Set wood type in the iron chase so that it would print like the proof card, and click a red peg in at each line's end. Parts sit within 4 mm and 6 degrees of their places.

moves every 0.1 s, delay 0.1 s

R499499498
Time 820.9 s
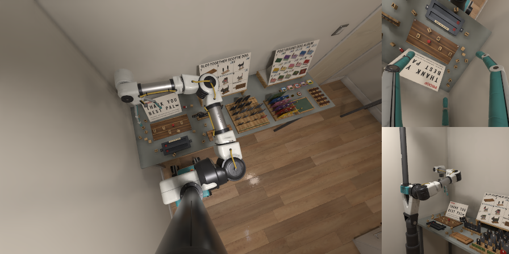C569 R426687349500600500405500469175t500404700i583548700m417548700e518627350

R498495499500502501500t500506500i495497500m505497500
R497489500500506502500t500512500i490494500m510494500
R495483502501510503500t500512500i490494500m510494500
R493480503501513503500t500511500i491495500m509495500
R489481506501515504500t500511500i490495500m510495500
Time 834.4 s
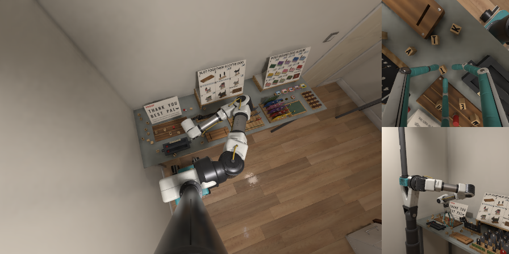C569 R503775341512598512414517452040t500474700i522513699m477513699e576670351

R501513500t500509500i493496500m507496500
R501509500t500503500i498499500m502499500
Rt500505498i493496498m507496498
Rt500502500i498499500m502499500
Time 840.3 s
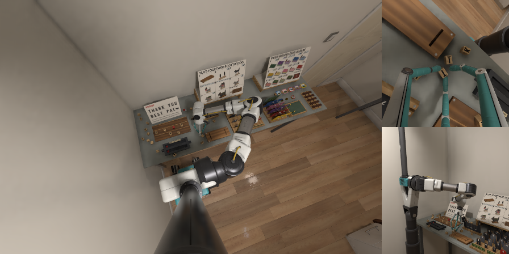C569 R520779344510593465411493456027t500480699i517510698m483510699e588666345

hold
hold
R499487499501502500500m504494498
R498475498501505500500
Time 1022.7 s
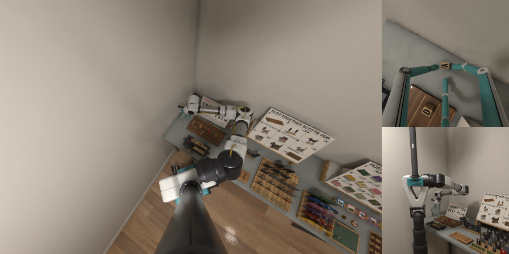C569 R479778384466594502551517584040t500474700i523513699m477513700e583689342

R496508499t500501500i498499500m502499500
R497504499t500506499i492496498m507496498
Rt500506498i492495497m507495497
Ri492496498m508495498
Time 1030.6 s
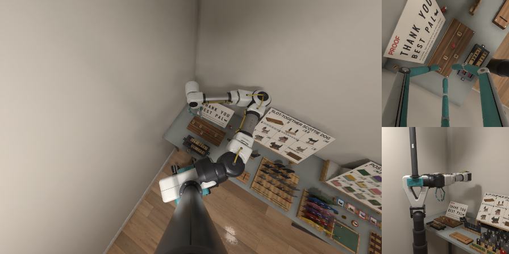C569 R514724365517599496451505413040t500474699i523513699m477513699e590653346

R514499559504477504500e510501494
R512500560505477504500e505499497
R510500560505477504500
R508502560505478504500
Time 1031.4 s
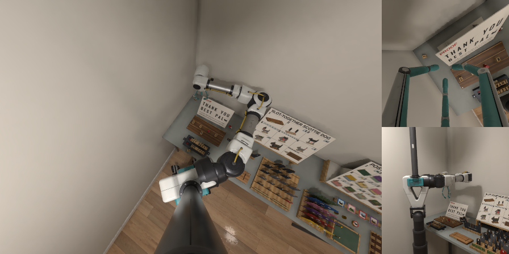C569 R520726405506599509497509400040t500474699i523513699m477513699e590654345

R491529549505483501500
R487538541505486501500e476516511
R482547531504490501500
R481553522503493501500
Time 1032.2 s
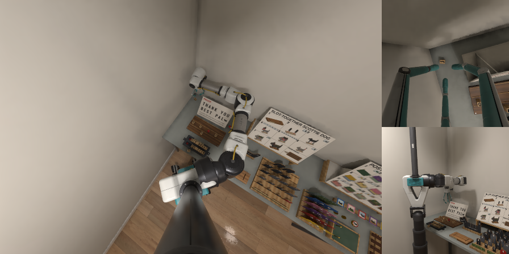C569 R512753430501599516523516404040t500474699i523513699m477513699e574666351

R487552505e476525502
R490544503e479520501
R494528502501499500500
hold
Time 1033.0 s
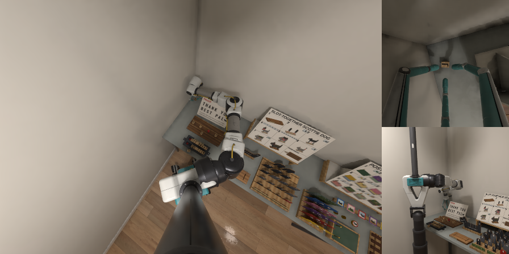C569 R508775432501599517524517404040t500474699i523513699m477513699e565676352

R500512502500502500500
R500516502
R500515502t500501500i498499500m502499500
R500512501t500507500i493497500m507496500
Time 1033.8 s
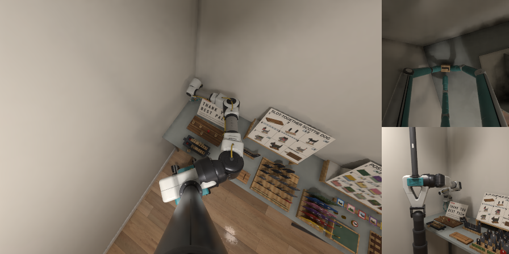C569 R508782434501599517522516404025t500481699i517511700m485508699e561680352

Rt500505499i493494498m506497498
Ri495495499
hold
Ri496494499
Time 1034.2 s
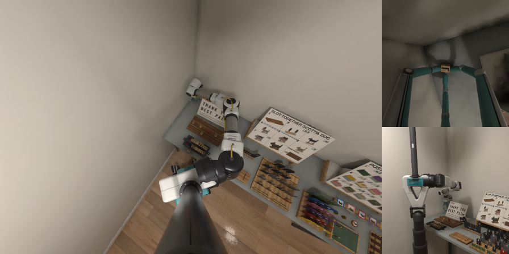C569 R508782434501599517522517404019t500481699i515511699m491506697e561680352

Ri496493498
R500491498
R500478497
R501461495
R503445491
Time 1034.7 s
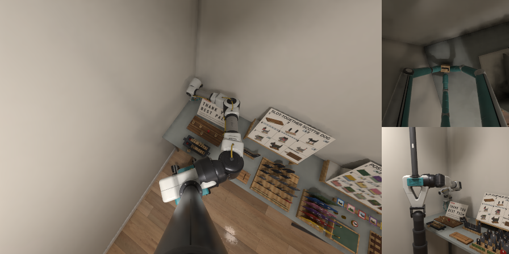C569 R508781434501599517522516404019t500481699i515510699m491506697e562679352

R504432488e527467500
R504425486
R503421485500499500500
R501419484
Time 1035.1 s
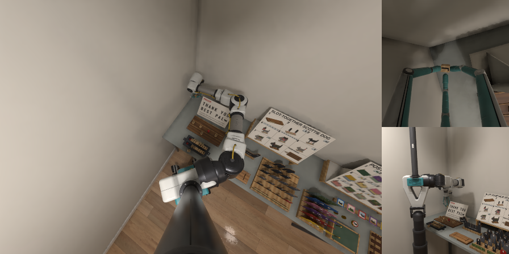C569 R509760431501598518522517404019t500481699i515510699m491506697e571670352

R499419483499498500500
R497419483i497492498e513465497
R494420481499498499500
R491420479499497499500
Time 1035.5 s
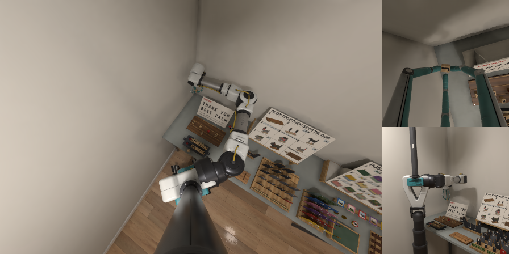C569 R509735426500598518524517404019t500481699i515510699m491506697e577659351

R486423473499496500500
R482427467499494500500
R479438457499493500500
R477451445499492499500e505477496
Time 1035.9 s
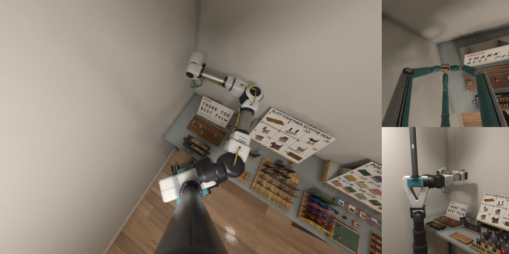C569 R506709419499598518527517405020t500481699i516509699m491506697e579648350

R476468434499491499500
R476481427500491500500
R477494423500490500500
R478503422499490500500
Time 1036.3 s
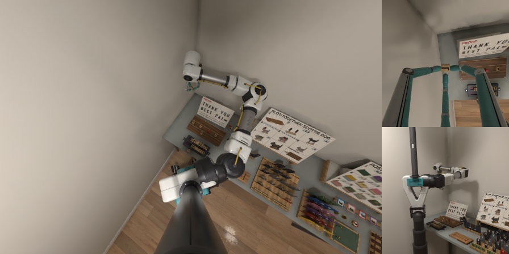C569 R498697400498598518536517408020t500481699i516509699m491506697e581642349

R479514424499490500500i495494498e507503497
R481527427499491500500
R483541435499492500500
R486553443499494500500
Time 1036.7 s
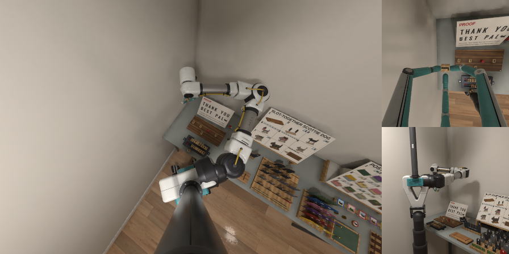C569 R492700379496598518545517412020t500481699i516509699m491506697e583643349

R489563454499495500500
R491569464499496500500
R493574473499497500500
R494577481499497500500e498541499
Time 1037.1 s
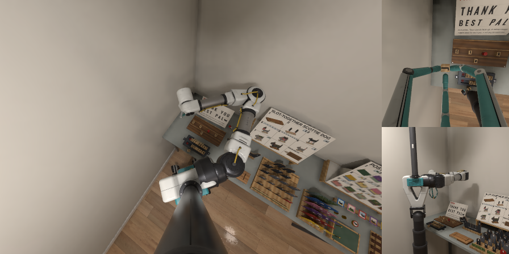C569 R487720361495598517551517416020t500481699i516509699m491506697e582652350

R495578487e499541497
R496576492
R497569496
R498559499
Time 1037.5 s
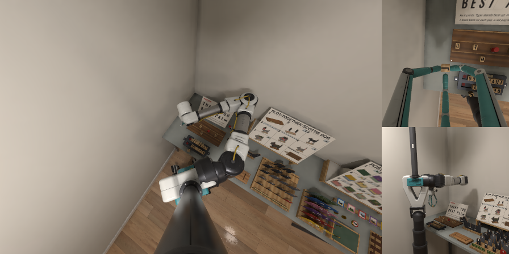C569 R486745356495599516554516417020t500481699i516509699m491506697e580665350

R498543500
R499525500
hold
R499502499
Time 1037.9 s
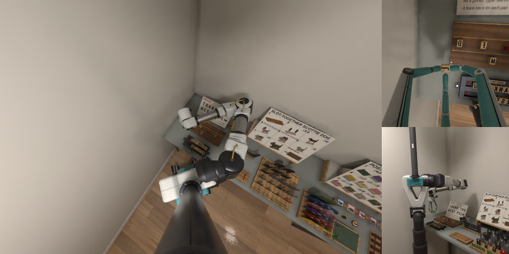C569 R485761356495599516554516417020t500481699i516509699m491506697e578674349

hold
hold
hold
B499499499
B494493493
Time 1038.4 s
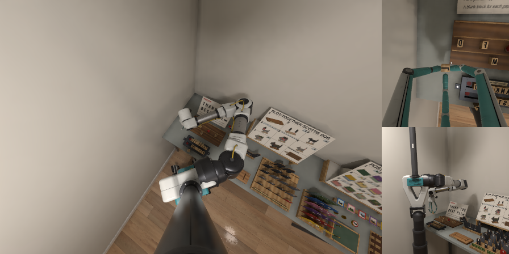C569 R485762356495599516554516417020t500481699i516509699m491506697e579675349

B484483481
R503498498501500501500 B473471469
B465464461
B463461459
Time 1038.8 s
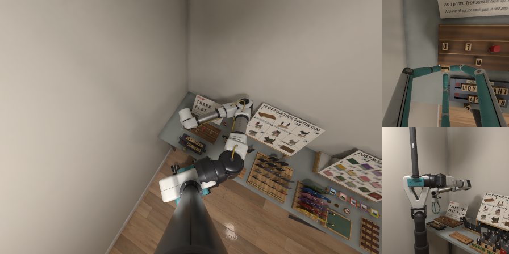C569 R489762357496599516554516417020t500481699i516509699m491506697e585675348

B466465462
B473474470
B484486482
hold
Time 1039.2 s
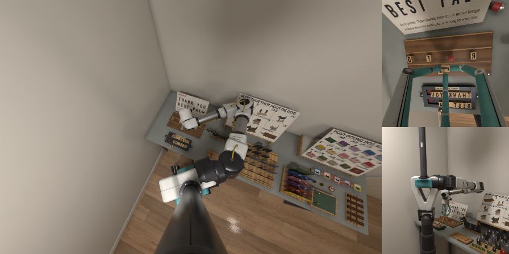C569 R483762356493598516553517417020t500481699i516509699m491506697e573675349

hold
hold
R499498497500500499500
hold
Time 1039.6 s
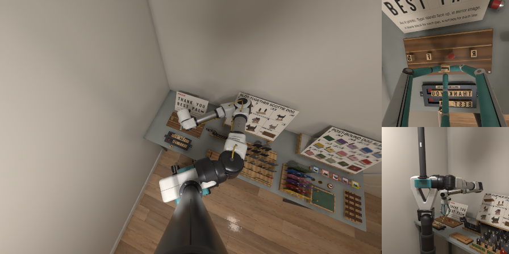C569 R484762356495598517554517417020t500481699i516509699m491506697e577675349

hold
hold
hold
hold
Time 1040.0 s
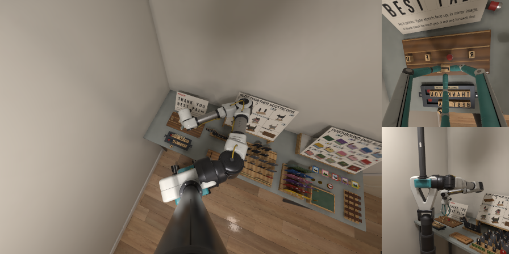C569 R486762356495598517554517417020t500481699i516509699m491506697e579675349

hold
R497494497499508500500
R493489493498517500500
R484486485497529500500
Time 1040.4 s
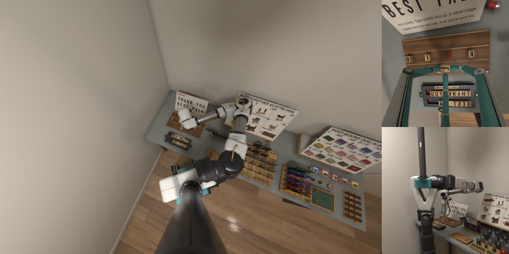C569 R485761356495599516550516415020t500481699i516509699m491506697e578675349

R474486477497539500500
R464489468497545500500
R458493463498548499500
R455496459499550499500
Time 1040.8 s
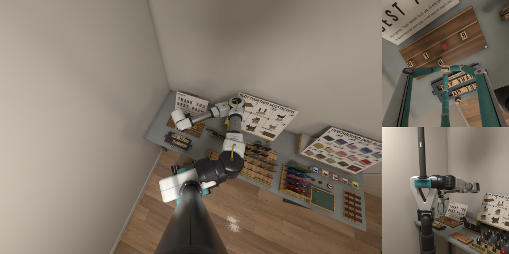C569 R477758349501599513511513402020t500481699i516509699m491506697e568678351

R454499458500550498500
R455504457501550498500e435523498
R456510460502549498500e436512498
R462521465502545498500e445513494
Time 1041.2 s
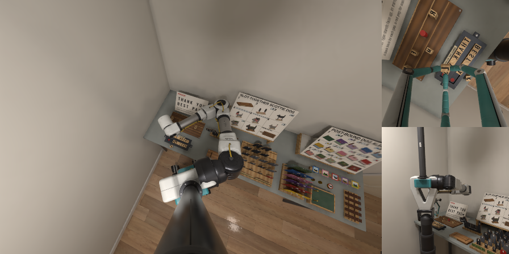C569 R464758336510599510458513410020t500481699i516509699m491506697e547685353

R469531472502539498500e457518490
R480536481502528499500
R490536488501519499500
R496525495501510500500
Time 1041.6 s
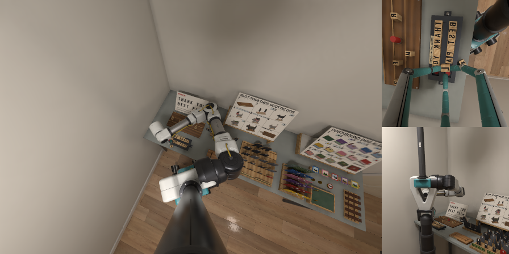C569 R456768327516598507426516435020t500481699i516509699m491506697e532691351

hold
hold
hold
hold
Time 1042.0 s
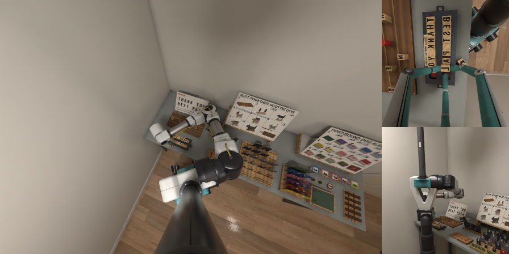C569 R455773327516598506422517439020t500481699i516509699m491506697e531695349

hold
R497499500498503501500
R495500502497505501500
R495503502497505501500
R497507500
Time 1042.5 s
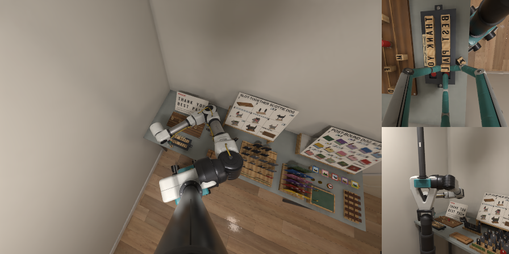C569 R454773327515599504420515442020t500481699i516509699m491506697e531695349

R498509499
R499510499
R499509499
R500509498
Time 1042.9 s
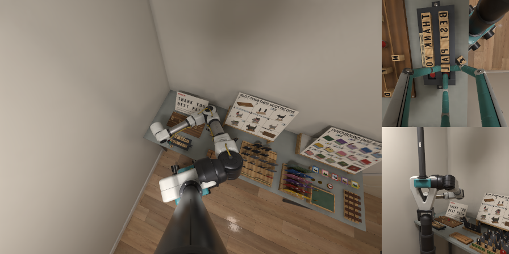C569 R454776327515599502419514443020t500481699i516509699m491506697e531696348

R502508497
R504507497
R506505496t500505498i495495498
R507503496
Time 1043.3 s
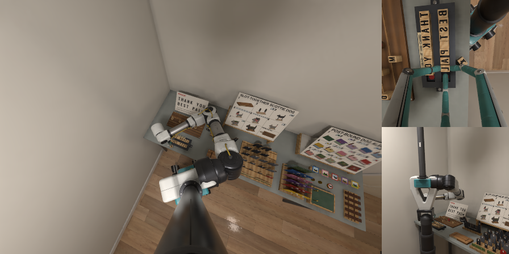C569 R455779327515599503419514443020t500481699i516509699m491506697e532698347

hold
hold
hold
R500499498
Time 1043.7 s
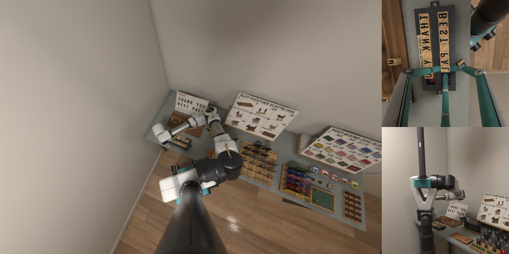C569 R456779326515599503419514443019t500481699i516510699m491506697e533698347

hold
hold
hold
R499499499t500504499i497495499
R498498499t500501500i499498500
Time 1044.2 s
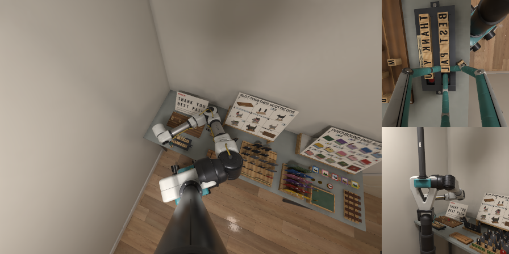C569 R456779326515599503419514443019t500481699i515510699m491506697e533698347

Rt500499500i501500500
R498496499t500499500i501501500m499501500
R498490499t500498500i501501500m498501500
R498483496501500501500t500498500i502501500m497502500
